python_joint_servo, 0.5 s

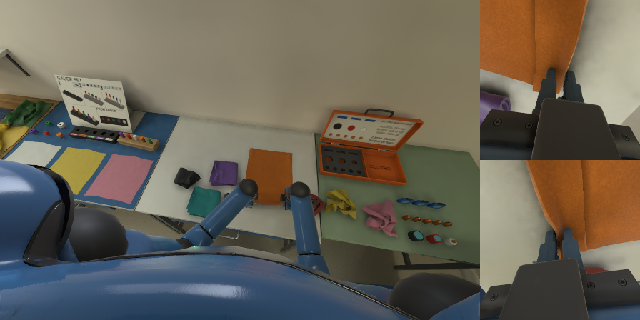R joints -9 -6 96 -1 -83 -86, 423 -165 818, 13 1 -99, 99 8 13, 12. L joints -33 -1 91 -4 -84 -52, 401 29 818, 12 0 -99, -99 -9 -12, 14. Torso joints 776. Base. Head 10 58. Camera 98 12 1688, 52 9 -85, 17 -98 0
right.servo_j([-0.156, -0.098, 1.672, -0.014, -1.449, -1.494])
right.gripper.move(0.012)
left.servo_j([-0.568, -0.016, 1.587, -0.068, -1.470, -0.911])
left.gripper.move(0.014)
torso.move(0.776)
base.move(0.000, 0.000, 0.000)
head.move(0.174, 1.013)

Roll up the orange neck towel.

right.servo_j([-0.148, -0.058, 1.634, -0.005, -1.491, -1.502])
right.gripper.move(0.006)
left.servo_j([-0.544, 0.018, 1.549, -0.046, -1.498, -0.937])
left.gripper.move(0.006)
head.move(0.176, 1.013)
